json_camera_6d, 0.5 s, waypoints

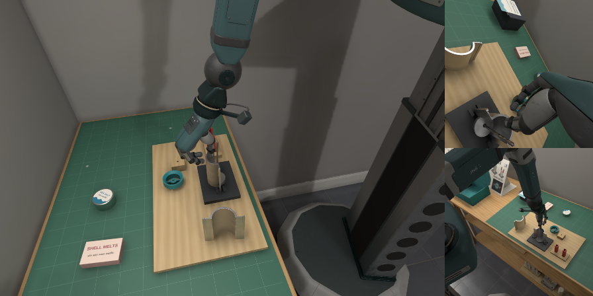R -55 28 658, 16 58 80, -86 48 -17, 9, tips 15 21 125, 21 47 121, 5 43 114. Camera 576, -3 -76 -65
{"arm": {"position": [-0.055, 0.028, 0.658], "rotation": [0.483, 0.658, -0.578, -0.861, 0.479, -0.173], "gripper": 0.009, "thumb": [0.015, 0.021, 0.125], "index": [0.021, 0.047, 0.121], "middle": [0.005, 0.043, 0.114]}}

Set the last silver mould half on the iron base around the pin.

{"arm": {"position": [-0.040, 0.046, 0.618], "rotation": [-0.176, 0.574, -0.800, -0.889, 0.257, 0.380], "gripper": 0.009, "thumb": [0.015, 0.021, 0.125], "index": [0.021, 0.047, 0.121], "middle": [0.005, 0.043, 0.114]}}
